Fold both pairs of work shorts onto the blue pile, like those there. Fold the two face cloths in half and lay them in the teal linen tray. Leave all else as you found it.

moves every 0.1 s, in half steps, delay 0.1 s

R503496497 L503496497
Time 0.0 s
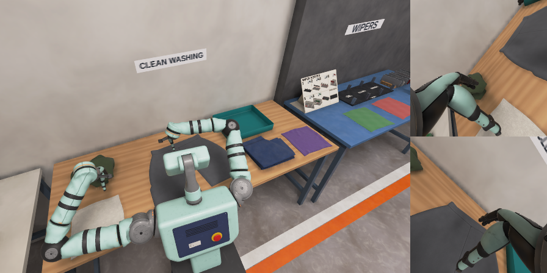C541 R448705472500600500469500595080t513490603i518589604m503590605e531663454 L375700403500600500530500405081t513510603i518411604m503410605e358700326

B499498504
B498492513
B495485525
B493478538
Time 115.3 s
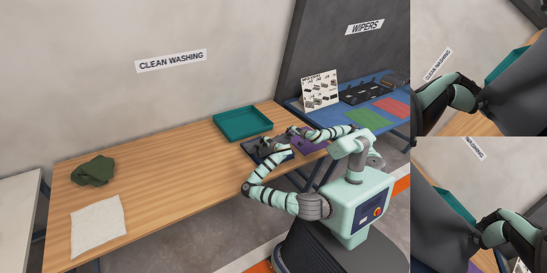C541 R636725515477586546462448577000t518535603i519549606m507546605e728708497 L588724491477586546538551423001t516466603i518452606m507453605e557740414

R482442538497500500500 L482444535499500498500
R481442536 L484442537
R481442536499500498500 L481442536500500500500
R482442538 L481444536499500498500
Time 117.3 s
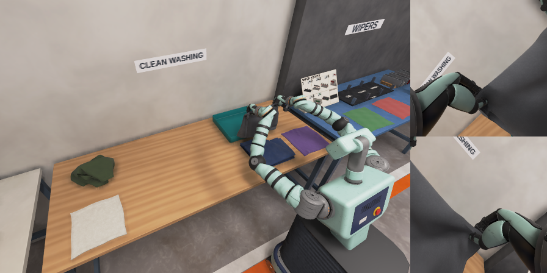C541 R618692552479588543461452578000t518535603i519549606m507546605e704692495 L570692528479588543539548422001t516466603i518452606m507453605e567707433

R505528491 L504528489
R505528488 L505528488
R508528481 L509528482
R511528475 L511528475
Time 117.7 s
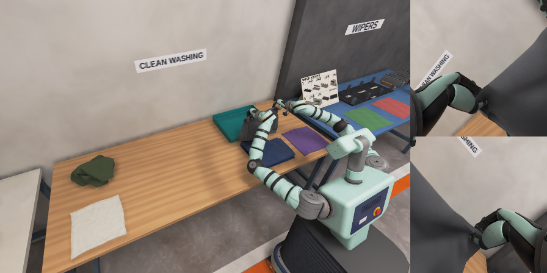C541 R619700550478587543461452578000t518535603i519549606m507546605e707696497 L571699526478587544539549422001t516466603i518452606m507453605e565712431

R516526472 L513526471
R516526469 L516526469e487524485
R516528466 L516528466
R518530465 L515530465
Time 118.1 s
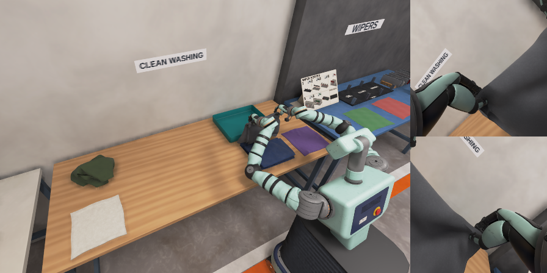C541 R622706545478587544461451578000t518535603i519549606m507546605e712700497 L574706520478587544539549422001t516466603i518452606m507453605e562719428

R518532462500500500500 L518532462500500500500
R519534461 L521534459
R521536457e524516501 L521536457
R522536454500500500500e523514499 L523536455501500502500
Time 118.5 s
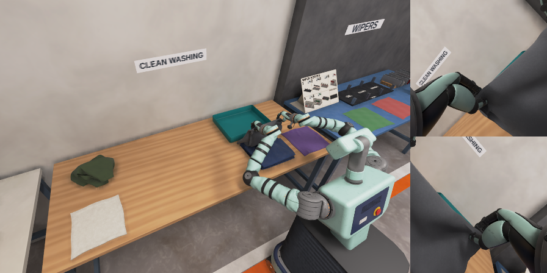C541 R626715536478587544461451578000t518535603i519549606m507546605e718705498 L578715512478587544539549422001t516466603i518452606m507453605e560726423

R522536454e520518499 L522536454
R522536454500500500500e517520499 L522536454
R521536457 L521538457
R521536457 L521536457e495528478
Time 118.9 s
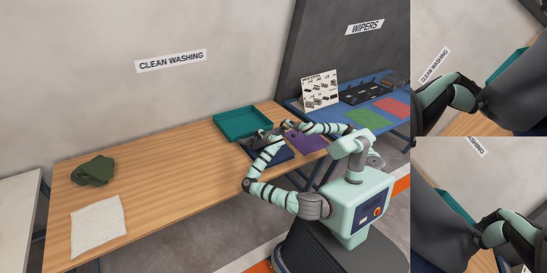C541 R631724526477587545461450577000t518535603i519549606m507546605e723708498 L582723502478586545539551423000t516466603i518452606m507453605e558735418

R521536457 L523534455
R521534457 L521534457
R521534457 L521534457
R521532457 L521532457
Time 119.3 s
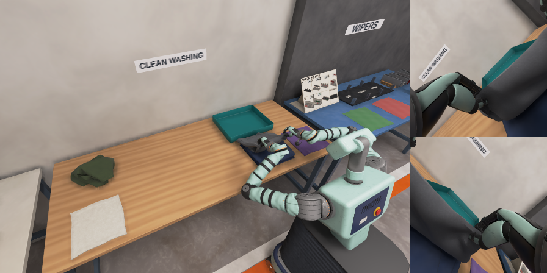C541 R636732517477587545461450577000t518535603i519549606m507546605e727713497 L587732493478586545539550423000t516466603i518452606m507453605e557742413

R520530458 L520530458
R520530458e505518496 L520528458
R520528458499502498500e503516497 L521528459497500500500
R520526458 L521528459
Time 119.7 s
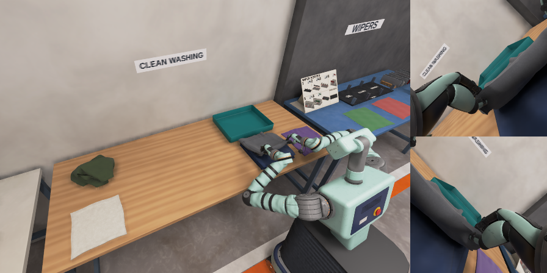C541 R640740508477587545461450578000t518535603i519549606m507546605e729717496 L591739484478586545539550423000t516466603i518452606m507453605e559750408

R518528459499500498500 L519528461e505524481
R518526462 L518524462499500498500e505522481
R512514477499500498500 L511514475e504514489
Le500502497
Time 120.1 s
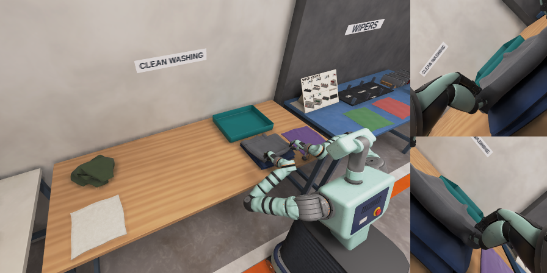C541 R644746500478587544461451578000t518535603i519549606m507546605e730723496 L596746476479587544539549422000t516466603i518452606m507453605e560756403

R500498497
hold
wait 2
L503496497
hold
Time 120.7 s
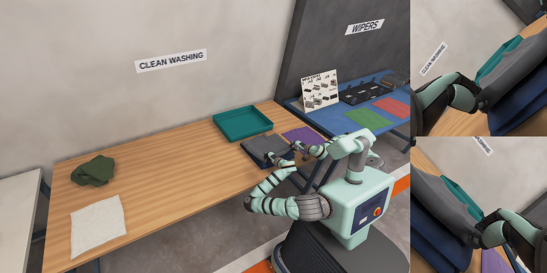C541 R644746500478587544461451578000t518535603i519549606m507546605e730723495 L596746476478587544539549422000t516466603i518452606m507453605e561757402

hold
hold
R502498493497500500500 L503498495497500500500
R504502492496500498500 L504502492496500498500
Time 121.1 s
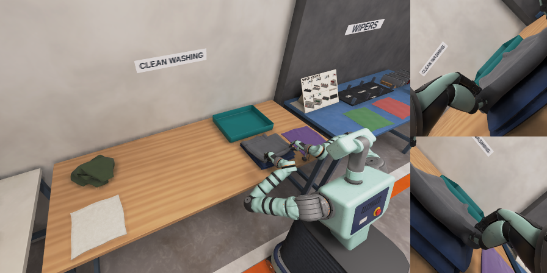C541 R644746500478587543461452578000t518535603i519549606m507546605e730723496 L596746476478587543539548422000t516466603i518452606m507453605e561757403

R504504492496500498500 L504502492496500498500
R504502492496500498500t500530482i497474487 L504502492496500498500t502470482
Rt499523488i498480491m497491495 L503500495t501477489i498519491m498508496
R500498497499500498500t496507497i499491496m497498498 Lt498493498i499508497m497502499
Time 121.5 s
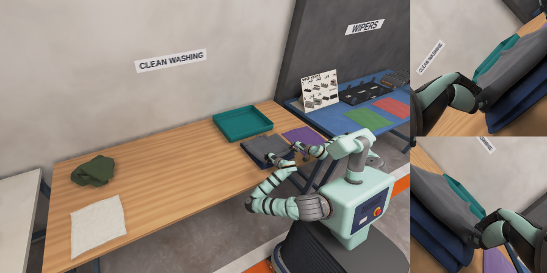C541 R645748499479589541460454580000t518535603i519549606m507546605e730723495 L596748474480589541539545420001t516466603i518452606m506453605e562758402

Rt495490501i500505499m497508500 L502496499499500498500t497510501i499494499m498492500
R500496497499500498500t496494501i501501499m498504500 Lt497505501i499498499m498497500
R500494497497500500500t496489501i500507500m499509500 L500496497497500500500t497511501i499493500m499492501
Rt498494501i500503500m500504500 Lt498506500i500497500m499496500
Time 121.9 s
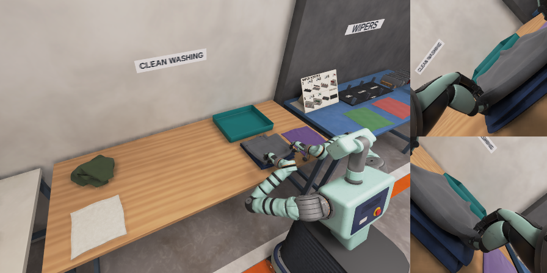C541 R645748499480590540460456580010t513528604i518551605m503551605e730723495 L597748474481590540540544420011t513473604i518449605m504449605e563759403

R500496497499500498500t500492500i500507500m500508500 Lt499511499i500492500m500492500
Rt501498500i500502500m500502500 L502494499499498498500t500501500i500498500m500499500
Rt501494500i500507500m500506500 Lt501504500i500494500m500495500
R502496499497500500500t500490500i500511500m500510500 Lt501508500i500490500m500491500
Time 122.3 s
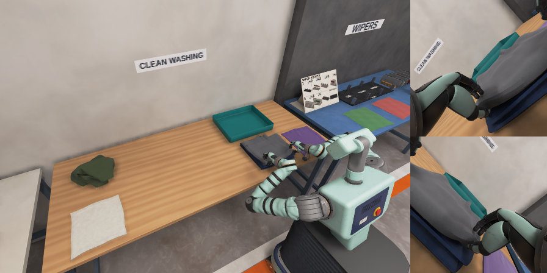C541 R645748499481590539459457581024t513521604i518558605m503558605e730723496 L597747474481590538541543419026t512480604i517442605m503442605e564759404

Rt500486500i500514500m500514500 Lt501513500i500486500m500486500
hold
Lt500506500
hold
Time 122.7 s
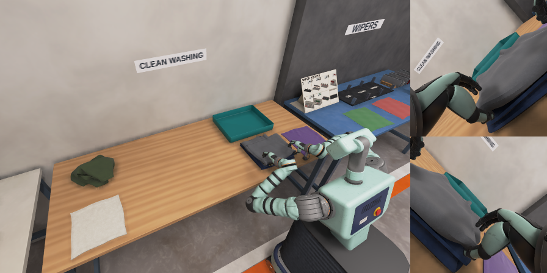C541 R645747499481591537459458581050t513508605i518571605m503571605e730722496 L597747474481590538541543419050t513492604i518429605m503429605e564759404

hold
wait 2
R500494497t500498500i500502500m500501500 L500494497497500500500t500501500i500499500m500498500
R502480493496500498500 L502482493496502498500
R505468488492500496500m500502500 L505468488492500496500t500502500i500498500e525504524
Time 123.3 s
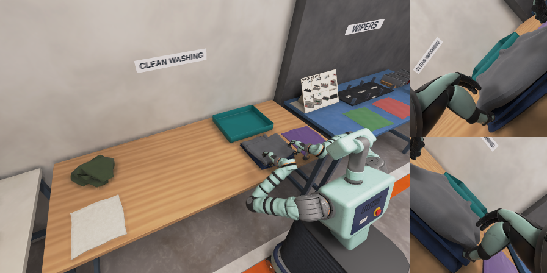C541 R645747499481591537459458581053t513506604i518572605m503572605e730722496 L597747474481591537541541419053t513493604i518428605m503428605e564760404

R507462484491500495500t500499500i500501500 L509462485491500495500t500502500i500498500m500499500
R507460486491500495500t500498500i500502500m500502500 L505460488491500495500t500502500i500498500m500498500
R508452501492496494500t500498500m500502500 L492450494490506498500t500502500i500498500e514482535
R511442517494490492500t500499500 L479442499490510500500e425412523
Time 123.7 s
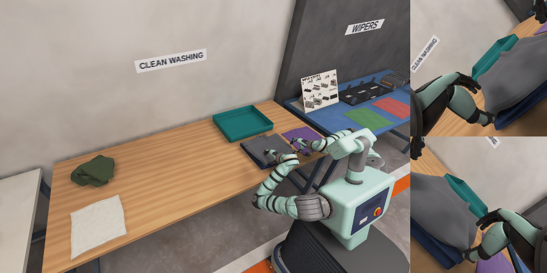C541 R647739496485594531457466584057t513504604i518574605m503574605e729716497 L598739472486594531541534415057t513495604i518426605m503426605e574762410

R512436521494488492500t500498500i500502500m500502500 L470438499490510500500t500503500i500498500m500498500e398384509
R513434523495488494500 L469434497492512499500t500501500i500499500e421394498
R516434523493488495500t500497500i500503500m500503500 L470430499490512498500t500503500i500497500m500497500e441410494
R516434523493486495500t500499500i500501500m500501500 L470430499490512498500t500501500i500498500m500498500e457418492
